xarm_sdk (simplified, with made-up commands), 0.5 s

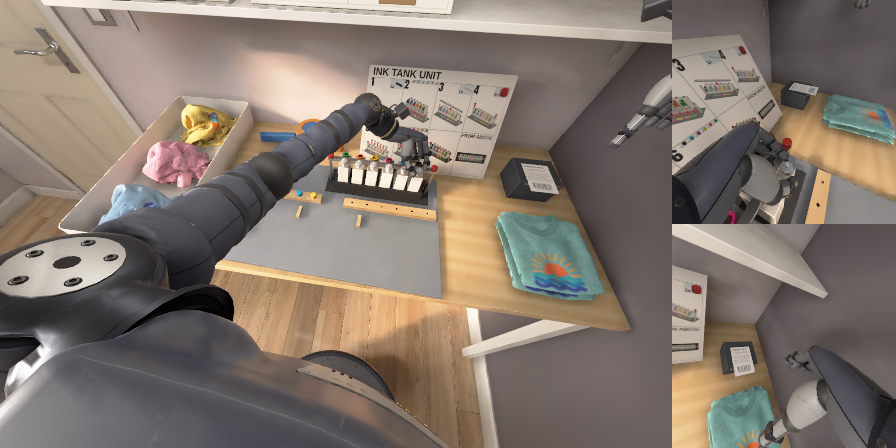R 700 -259 343, 0 0 -100, 89 -46 0, 96, tips 15 -12 123, 21 106 124, 4 106 125, -13 107 122, -28 104 102. L 681 61 122, -31 -52 -80, -86 51 0, 15, tips 15 -25 124, 16 -66 125, 6 -44 67, -10 -41 60, -22 -40 55. Base. Head 27 56. Camera 112 32 620, 50 25 -83, 46 -89 0
right.set_servo_cartesian([699.7, -259.5, 342.9, 179.7, 0.0, 62.7])
right.set_gripper_position(850)
right.move_thumb(15.0, -12.0, 123.1)
right.move_index(21.1, 105.7, 124.2)
right.move_middle(4.0, 106.3, 125.3)
right.move_ring(-12.5, 106.7, 121.6)
right.move_little(-28.1, 104.4, 102.2)
left.set_servo_cartesian([681.5, 61.1, 122.0, -179.9, -37.3, -120.6])
left.set_gripper_position(133)
left.move_thumb(14.9, -24.7, 124.4)
left.move_index(15.8, -65.6, 124.5)
left.move_middle(6.4, -43.8, 67.1)
left.move_ring(-9.7, -41.1, 60.2)
left.move_little(-21.7, -40.2, 54.6)
base.move(0.0, 0.0, 0.0)
head.move(27.1, 56.0)

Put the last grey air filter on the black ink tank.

right.set_servo_cartesian([700.7, -259.6, 342.2, 179.8, 0.0, 62.7])
left.set_servo_cartesian([682.8, 61.6, 137.0, -179.9, -37.3, -120.1])
left.set_gripper_position(161)
left.move_thumb(15.0, -25.1, 124.4)
left.move_index(13.8, -74.4, 125.2)
left.move_middle(6.4, -42.4, 73.1)
left.move_ring(-9.7, -40.4, 65.2)
left.move_little(-21.7, -40.2, 57.6)
